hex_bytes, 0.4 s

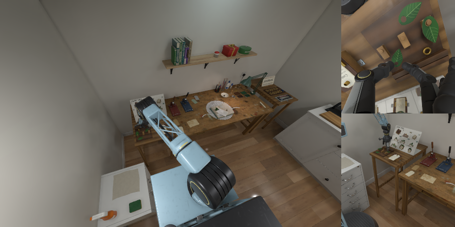R -293 1134 771, 0 100 1, -96 0 28, 19, tips 0 -22 176, 30 125 156, 0 20 178, -30 124 157. Base. Camera 2043, 0 75 66, 100 0 0

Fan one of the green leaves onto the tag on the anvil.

7F5803914800800800E02800800800800800800800800800800800800800800800
